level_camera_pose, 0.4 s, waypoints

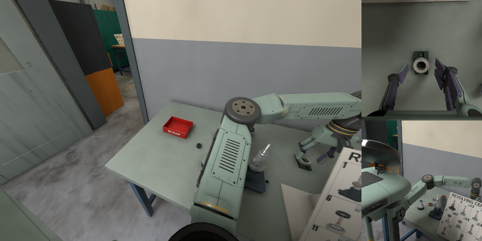R 535 427 299, 0 100 0, -91 0 42, 62. Base. Camera 480, 0 62 78, 100 0 0
R634607325500600500409500542062 B500500500

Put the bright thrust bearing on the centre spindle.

R635612325500600500409500542057
